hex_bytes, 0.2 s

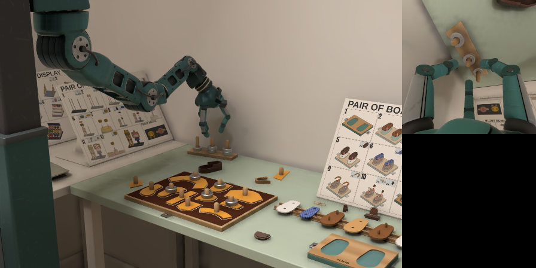R 29 492 1836, 6 99 11, -100 6 -2, 49, tips 0 -33 153, 28 16 153, -29 17 152. Base. Camera 1349, 0 27 96, 100 1 0

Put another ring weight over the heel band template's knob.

7C28068498007F87E7AAB800800800800800800800800800800800800
